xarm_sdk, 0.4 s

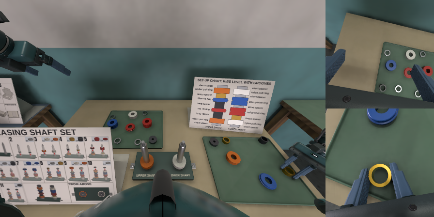R 293 -552 842, -29 50 -81, 87 49 0, 35. L 502 409 1197, 61 0 -79, 0 -100 0, 110. Base. Head 0 41. Camera 113 0 1361, 75 0 -66, 0 -100 0
right.set_servo_cartesian([293.5, -551.9, 842.0, -180.0, -35.4, 119.5])
right.set_gripper_position(267)
left.set_servo_cartesian([501.8, 409.1, 1197.4, -179.8, -37.9, -0.3])
left.set_gripper_position(850)
base.move(0.0, 0.0, 0.0)
head.move(0.0, 41.3)

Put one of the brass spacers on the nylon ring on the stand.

right.set_servo_cartesian([293.7, -551.5, 875.0, -180.0, -35.4, 119.5])
right.set_gripper_position(184)
